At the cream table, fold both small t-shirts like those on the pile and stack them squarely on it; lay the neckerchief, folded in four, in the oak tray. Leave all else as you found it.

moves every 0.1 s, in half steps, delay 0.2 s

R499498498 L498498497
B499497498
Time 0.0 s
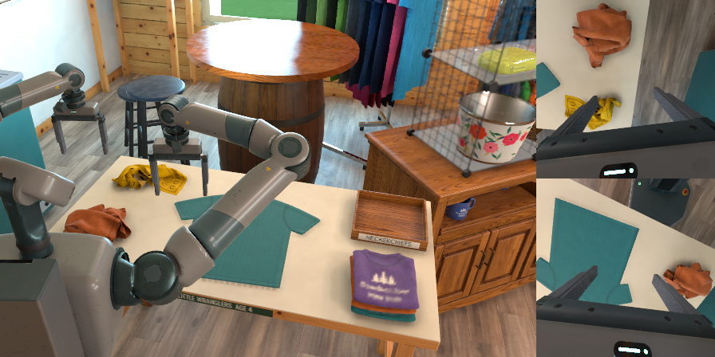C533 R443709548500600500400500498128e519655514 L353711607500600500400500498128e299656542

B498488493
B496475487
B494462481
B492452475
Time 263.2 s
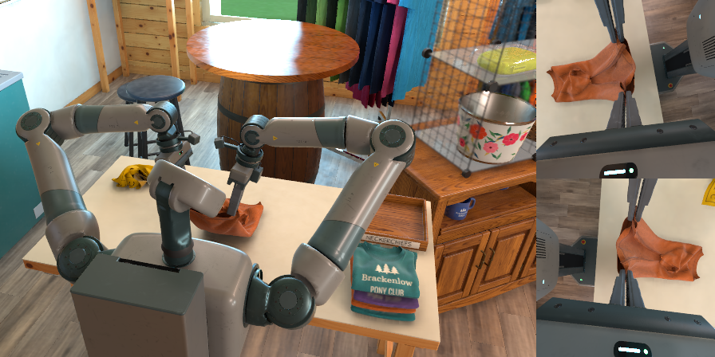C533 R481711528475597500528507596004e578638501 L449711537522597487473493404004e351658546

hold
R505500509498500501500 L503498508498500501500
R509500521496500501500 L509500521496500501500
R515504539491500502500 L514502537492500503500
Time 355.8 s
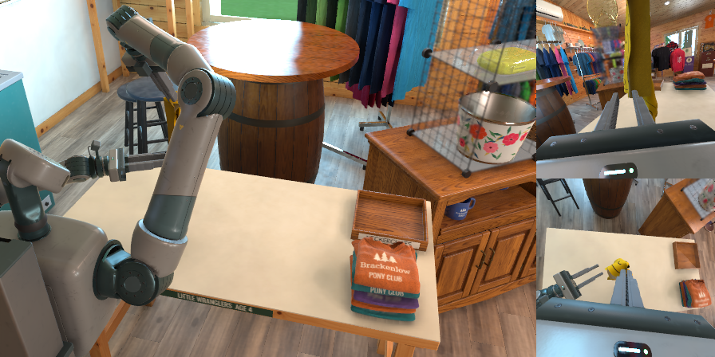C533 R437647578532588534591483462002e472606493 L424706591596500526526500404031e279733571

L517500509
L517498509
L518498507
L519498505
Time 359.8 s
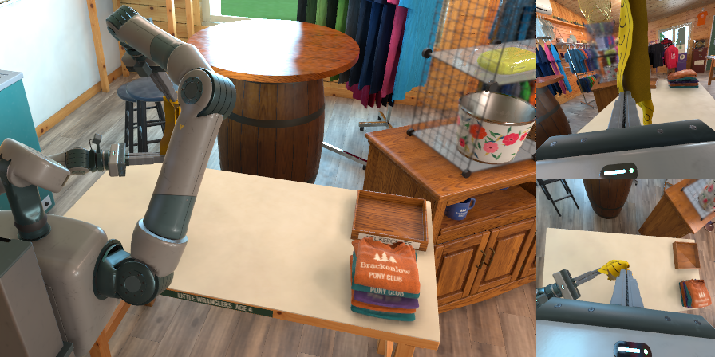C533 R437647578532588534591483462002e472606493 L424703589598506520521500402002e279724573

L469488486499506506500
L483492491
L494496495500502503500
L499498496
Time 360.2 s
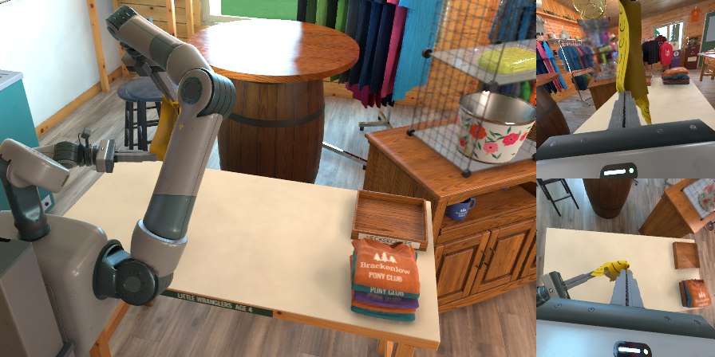C533 R437647578532588534591483462002e472606493 L417701587598509516516500401002e269712571

hold
hold
hold
hold
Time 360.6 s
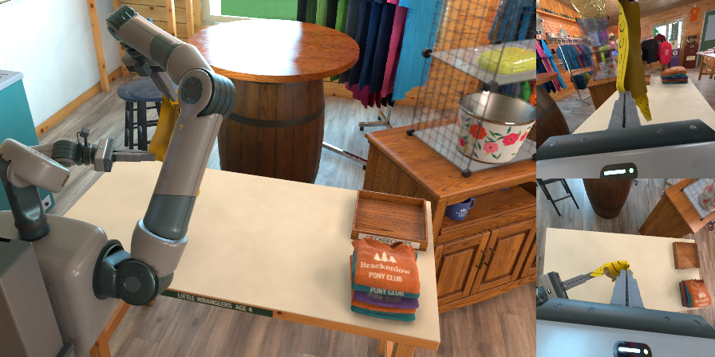C533 R437647578532588534591483462002e472606493 L417701587598510516516500401002e267709570

hold
hold
hold
hold
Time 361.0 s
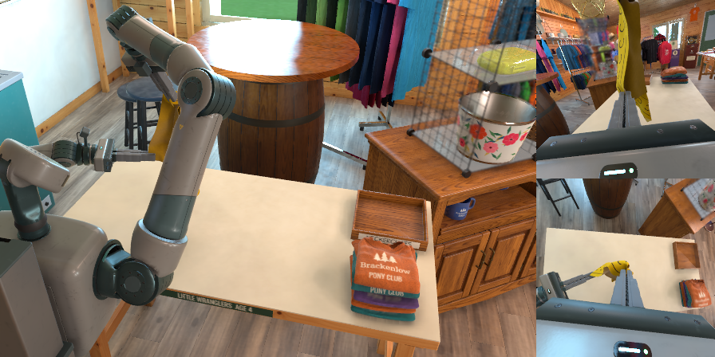C533 R437647578532588534591483462002e472606493 L417701587598510516516500401002e267709570

hold
hold
R499500496 L499496498499504506500
R497502492498498501500 L495492504501508512500
R494504489 L491486507501510517500
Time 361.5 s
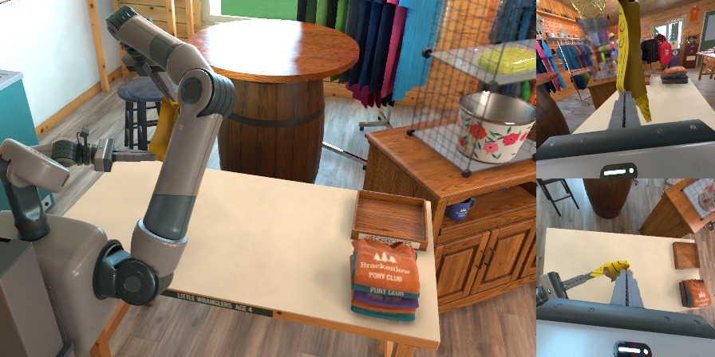C533 R437647578532588534591483462002e472606493 L417701587598510516516500401002e267709570

R493504488498498501500 L489484511502510519500e491376492
R493504488500498503500 L487482513500508520500e498400491
R490506487498496504500 L487482515500510523500e505440496
R486508485 L484480515500514526500e512472503
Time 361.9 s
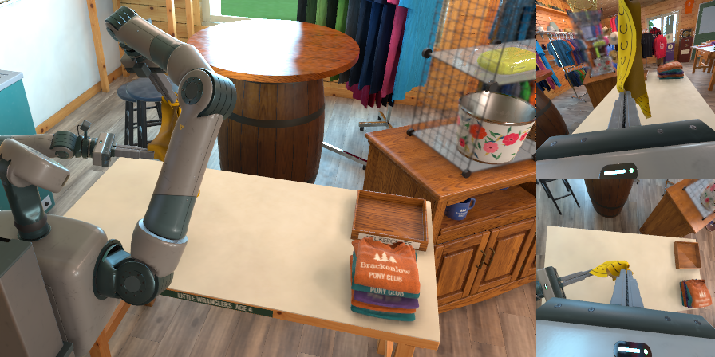C533 R436648577531589534591483463002e472606493 L415699588598518511511501401002e265692570

R484512482497496502500 L483478513500518530500
R481512482497496502500 L481476512500520530500
R479512483497496502500 L480476513502520532500
R479512483498496504500 L481476515502518532500
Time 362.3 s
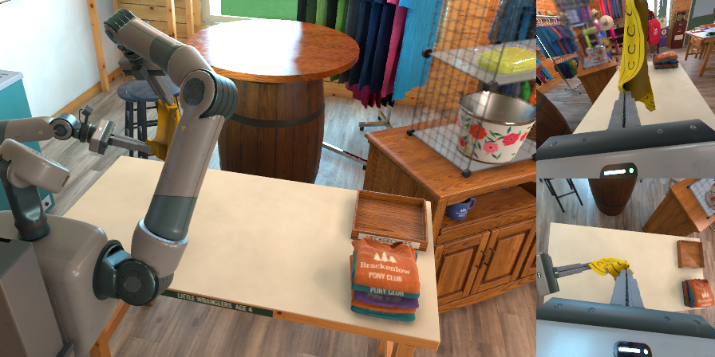C533 R434649575529590534592484465002e473606492 L412696592595532504503502400002e267684569

R479514483496496505500 L482478516500518533500
R479514483496496505500 L483480518500518533500
R478514484495496504500 L483480518502518532500
R477516483497496502500 L483480518503520530500
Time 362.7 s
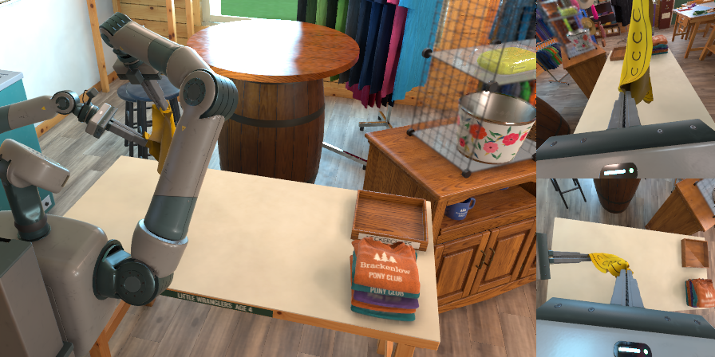C533 R430652572526591533593485467002e473607492 L409692595586550494491502400002e273680572

R474516482497496502500 L483480518506520528500
R472518484496498505500 L483482518510522525500
R471518485495498506500 L486482518511524524500
R468522485495498506500 L486482518511526524500
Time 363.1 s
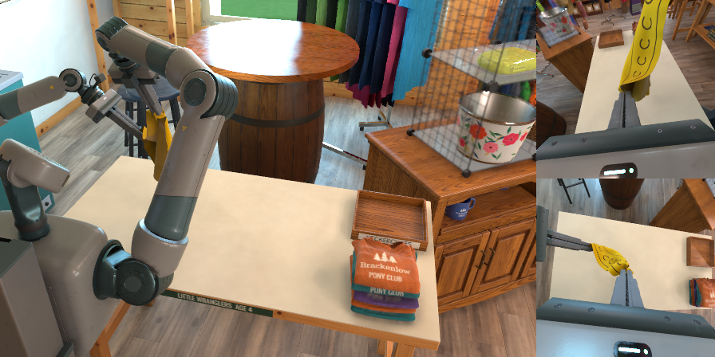C533 R426655570524592531594486470002e473607493 L405689598575565485479501402002e282673574

R465522484494498505500 L485482519514526525500
R462524484 L485482519514524525500
R461522485495498504500 L485482519514524525500
R459524486496498505500e483500513 L486484518513524523500e572454498
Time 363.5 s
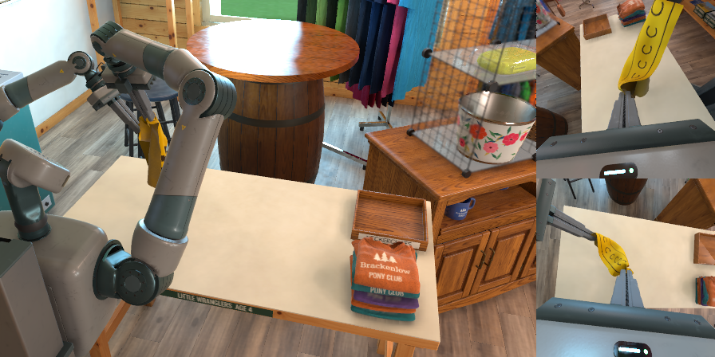C533 R420659568520594529595488471002e472607494 L403686602562576479464503407002e293666576

R459524486495498506500e483500513 L486484518513526523500e571452493
R459524486495498506500 L486484518513526523500
R459522486495498506500 L485486517514526525500
R460522488495498506500 L487488515514526525500
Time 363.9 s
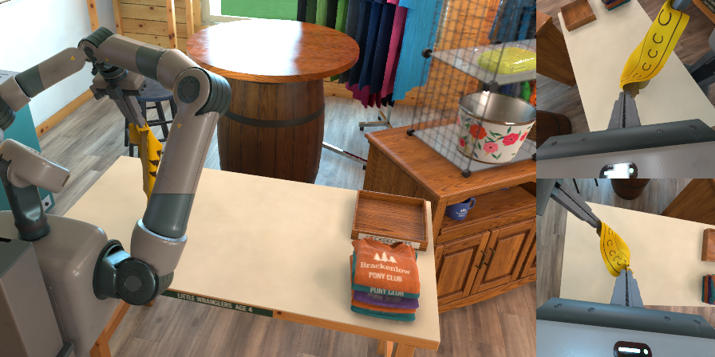C533 R413663565518595526596490473002e469607496 L400684606547585477450504414002e304658576

R460522488494498505500 L488488514513526523500
R460520488495498504500 L487490513513524523500
R461518489495500504500 L486492511513526520500
R463516491496500505500 L486492511513530513500
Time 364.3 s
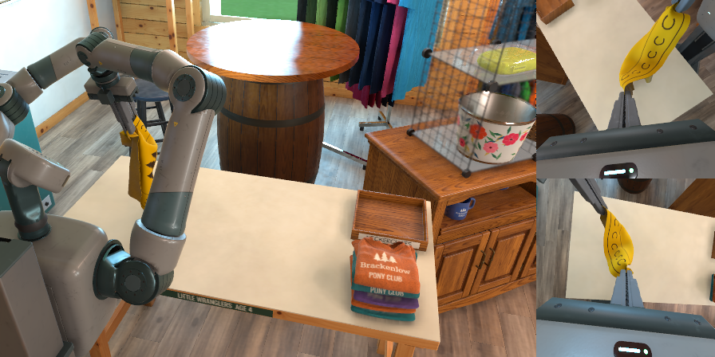C533 R406667564514596523596492474002e466607499 L398681609531592477436503423002e317652574

R463516491496498505500 L486494511512534509500
R463514491496498505500 L486496511511534504500e527484489
R463514491495498504500 L485496509511534504500e522476486
R463514491495500504500 L486492508512534503500e517478487
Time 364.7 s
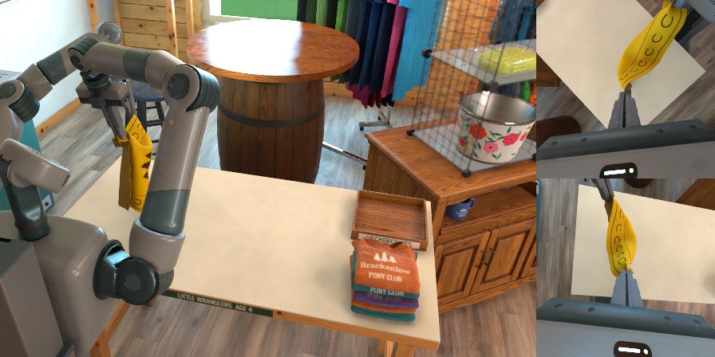C533 R399671562512597521597494475002e462607502 L395680612519596480424501436002e325650573

R463514491495500504500 L486492508512534503500e517488492
R464514493 L486494508511534504500e518492494
R464514493496498505500 L486494508510534503500e517486492
R464514493 L488494507510536503500e514486492
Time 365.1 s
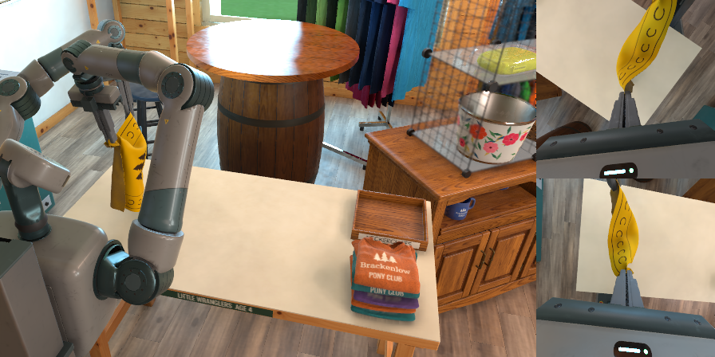C533 R393673561510598518597495475002e458608504 L393679614513598483412503453002e327646570

R464512493496498505500 L486494508511536504500
R464510493495500504500 L488496507511534504500
R464510495495500504500 L488496507511534504500
R464512495495498504500 L486496505511534501500e497486492
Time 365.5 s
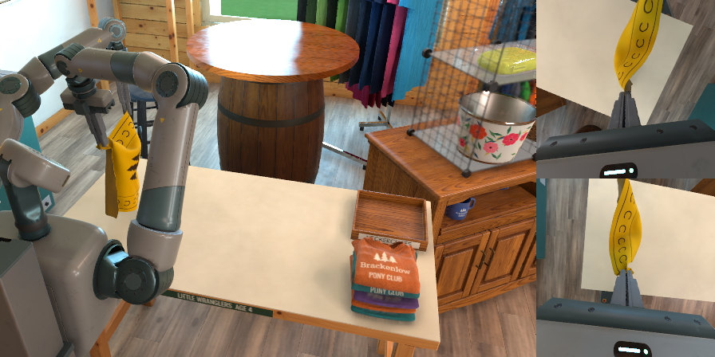C533 R386676560507598516597497476002e455608506 L390679616508599487404504473002e329643569

R464510495 L486496505511534501500e493484491
R464510493495498504500 L485496504511534501500e492484493
R465508494 L487496503511536504500
R465510497496500505500 L488496504511536504500
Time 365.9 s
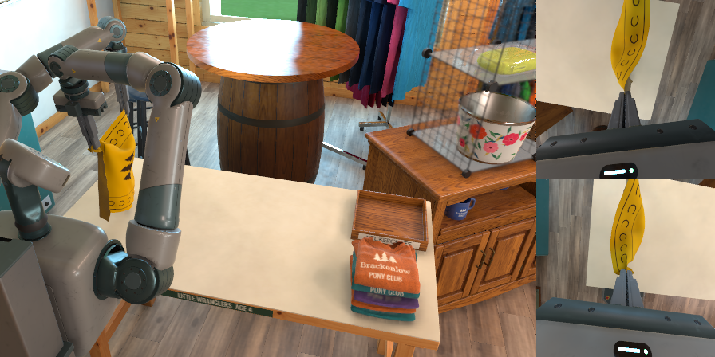C533 R380678560505599513597498477002e451610509 L388678618504600492400503494002e328641567

R469508499498500504500 L491498502510532503500
R475504497498500504500 L493498501507524502500
R485502497 L493498498504516502500
hold
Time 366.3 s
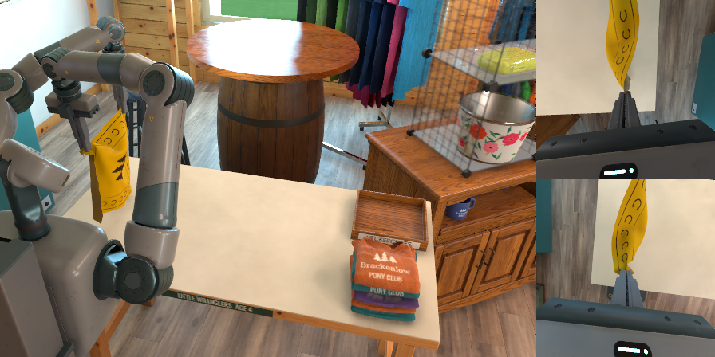C533 R373680560503599511597500477002e446611512 L386678619501600498401501515002e325639567

hold
hold
hold
hold
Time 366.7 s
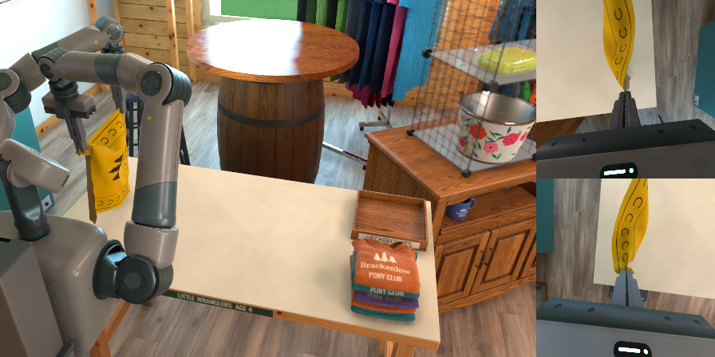C533 R371681559502599510597500477002e445611513 L385678619500600500403500522002e324639567

hold
R500498497
hold
hold
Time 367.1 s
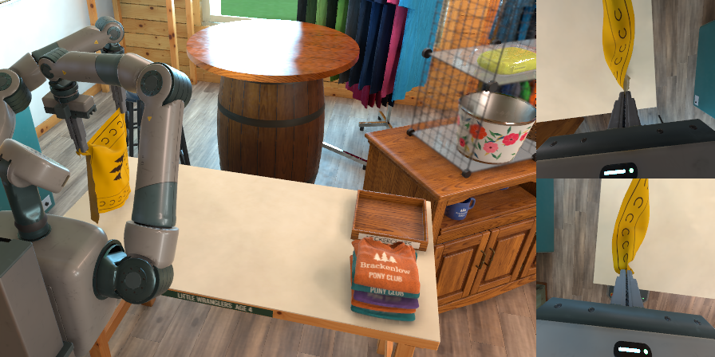C533 R371681559502599510597500477002e445611513 L385678619500600500402500522002e324639567

hold
hold
hold
hold
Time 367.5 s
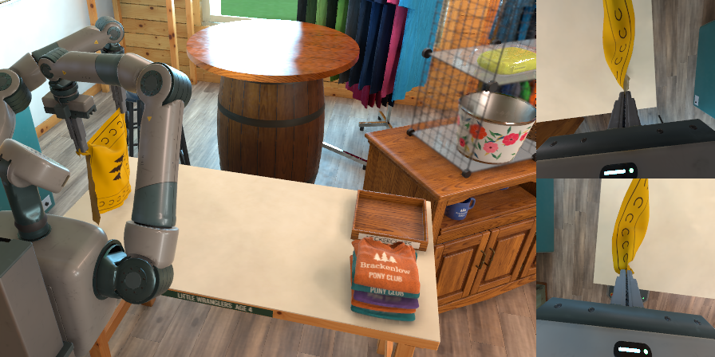C533 R371681559502599510597500477002e445611513 L385678619500600500402500522002e324639567

hold
hold
hold
hold
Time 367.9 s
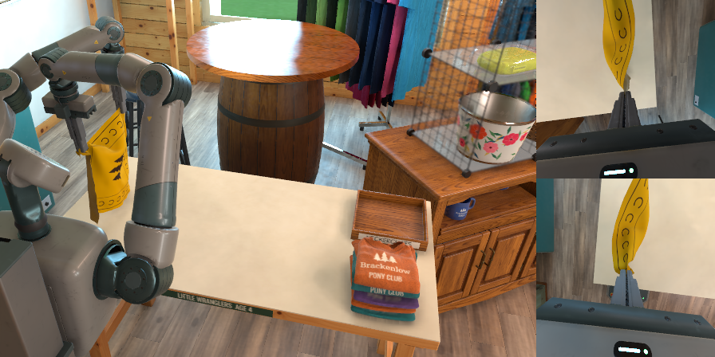C533 R371681559502599510597500477002e445611513 L385678619500600500402500522002e324639567

hold
hold
hold
hold
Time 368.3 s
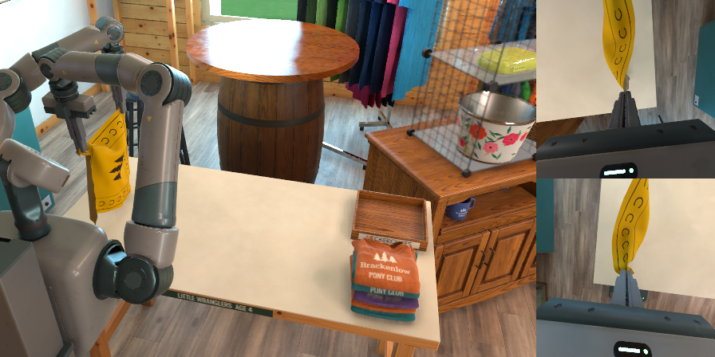C533 R371681559502599510597500477002e445611513 L385678619500600500402500522002e324639567

hold
hold
hold
hold
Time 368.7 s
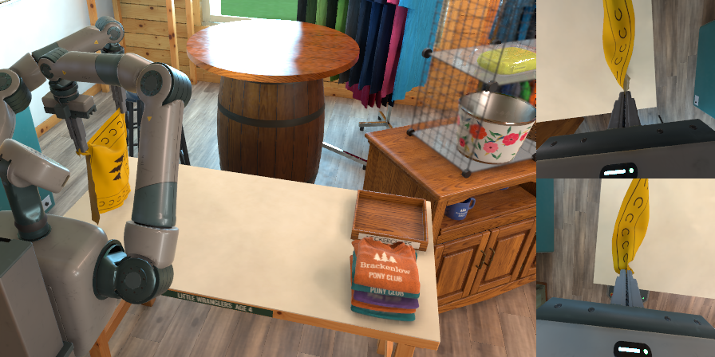C533 R371681559502599510597500477002e445611513 L385678619500600500402500522002e324639567

hold
R498500494 L500498503
R493500491497500500500 L498496507
R489502486 L495496514
R485502484496500501500 L493496518
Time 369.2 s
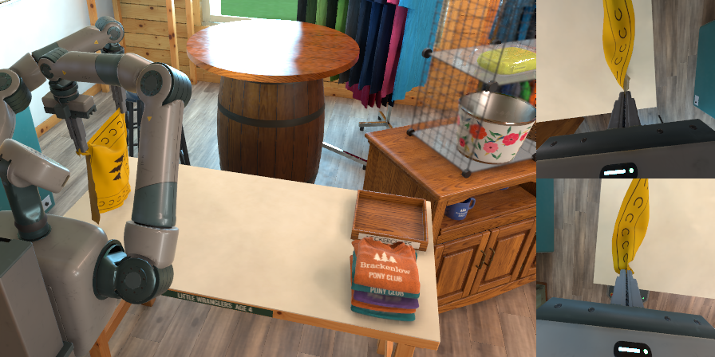C533 R371681559502599510597500477002e445611513 L385678619500600500402500522002e324639567

R484502482 L492496522
R482502481497498502500 L493496523
R487502483 L495496519
R489502486497500500500 L495496514
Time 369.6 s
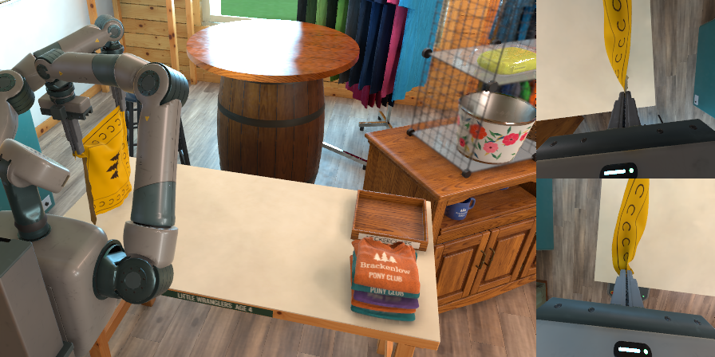C533 R369681557502600508597500477002e443611513 L384678622500600499402500522002e327640567

R495500491497500500500 L498496507
R498500494
L500496497502500499500
L500498497
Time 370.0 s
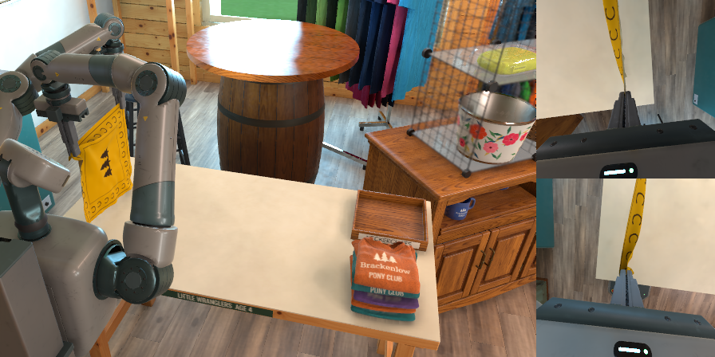C533 R367682555502600507598500478002e442611513 L383677626500600500403500522002e329641567

R500498497
L500498497
hold
hold
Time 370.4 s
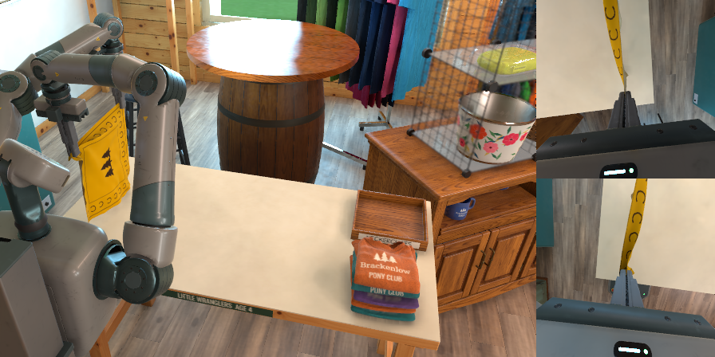C533 R367682555502600506598500478002e442611513 L383677626500600500402500522002e329641567

hold
hold
hold
hold
